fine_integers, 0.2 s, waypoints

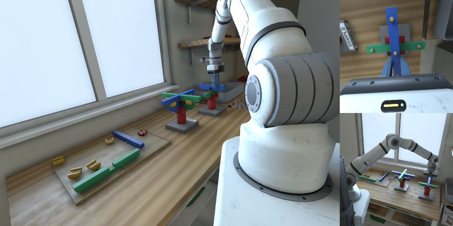R 239 -638 173, 1 -1 -100, -38 -92 1, 19. Base. Camera 150 319 371, 36 -87 -35, -93 -35 -11
23928,-63778,17326,30749,-6075,154,1892,0,0,0

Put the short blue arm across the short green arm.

24003,-63715,17006,30749,-6079,162,0,6,-1,-2
